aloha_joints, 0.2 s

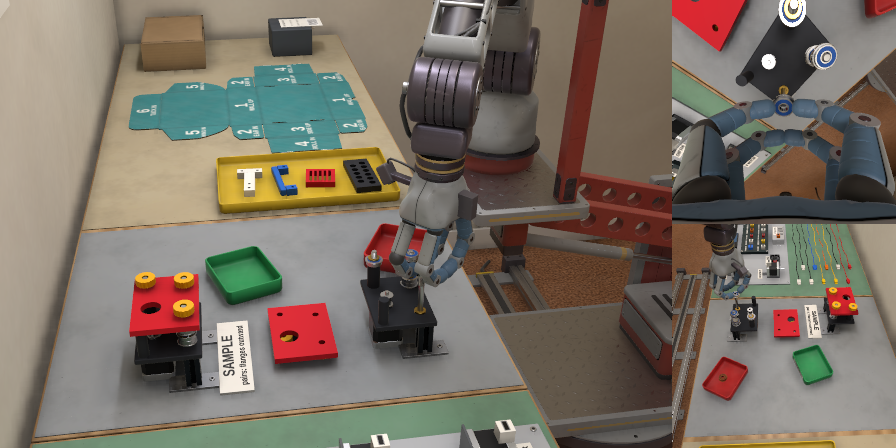R joints -63 34 89 -1 57 -158, 578 539 922, 0 -1 -100, -75 -66 1, 16, tips 18 -16 131, 18 16 131, -18 6 130, -18 -6 130. Torso joints 342. Camera 839 1392 1502, -14 -86 -50, -99 16 0
[-1.105, 0.601, 1.561, -0.009, 0.993, -2.756, 0.12, 0.018, -0.016, 0.131, 0.018, 0.016, 0.131, -0.018, 0.006, 0.130, -0.018, -0.006, 0.130, 0.342]

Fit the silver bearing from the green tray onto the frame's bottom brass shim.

[-1.105, 0.602, 1.567, 0.003, 0.979, -2.767, 0.01, 0.018, -0.010, 0.128, 0.018, 0.007, 0.126, -0.018, 0.000, 0.126, -0.018, 0.000, 0.126, 0.342]
